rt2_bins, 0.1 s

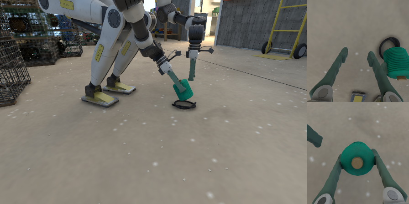R 467 54 109, 63 7 -77, 30 -94 15, 78. L 489 209 128, 0 0 -100, 8 -100 0, 61. Camera 658 -706 402, -38 81 -44, 91 42 -1

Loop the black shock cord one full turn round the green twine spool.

0 128 128 126 128 128 128 115 128 128 128 128 128 128 129
